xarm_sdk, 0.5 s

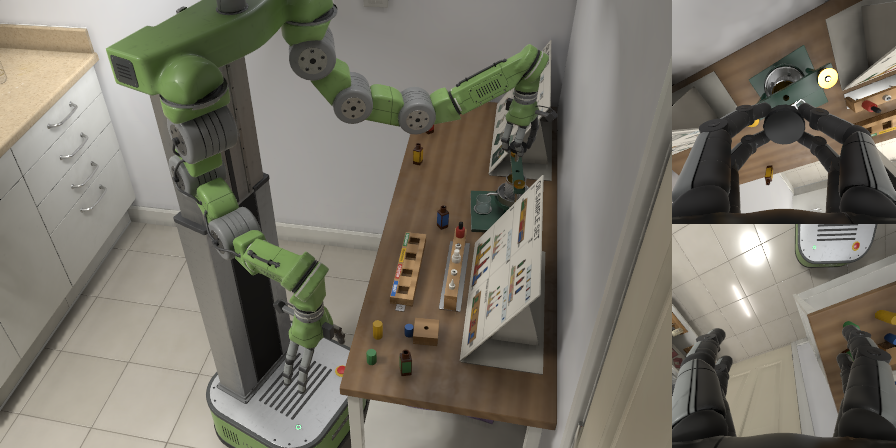R 414 -319 172, 0 0 -100, 0 100 0, 126, tips 18 -74 147, 18 74 147, -18 74 147, -18 -74 147. L 514 527 237, 0 0 -100, -9 -100 0, 29, tips 19 23 145, 18 -22 145, -18 -23 146, -18 23 146. Base. Camera 1014 -1020 1350, -45 61 -66, 83 55 -6
right.set_servo_cartesian([413.5, -319.1, 171.8, -180.0, -0.1, 180.0])
right.set_gripper_position(850)
right.move_thumb(18.4, -73.9, 146.7)
right.move_index(18.4, 73.7, 146.7)
right.move_middle(-18.4, 73.7, 146.7)
right.move_ring(-18.4, -73.7, 146.7)
left.set_servo_cartesian([514.1, 526.7, 237.4, -179.8, -0.1, -5.3])
left.set_gripper_position(193)
left.move_thumb(19.0, 22.6, 145.4)
left.move_index(18.4, -22.0, 145.4)
left.move_middle(-18.4, -22.8, 145.8)
left.move_ring(-18.4, 23.0, 145.7)
base.move(0.0, 0.0, 0.0)

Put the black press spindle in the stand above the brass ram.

right.set_servo_cartesian([413.6, -319.0, 171.8, -180.0, -0.1, 180.0])
right.move_index(18.4, 73.6, 146.7)
right.move_middle(-18.4, 73.6, 146.7)
right.move_ring(-18.4, -73.6, 146.7)
left.set_servo_cartesian([514.3, 524.3, 235.5, -179.8, -0.1, -5.3])
left.set_gripper_position(92)
left.move_thumb(18.7, 14.3, 142.5)
left.move_index(18.4, -9.2, 141.6)
left.move_middle(-18.4, -7.8, 140.8)
left.move_ring(-18.4, 7.7, 140.7)
base.move(-0.1, -0.1, 0.0)
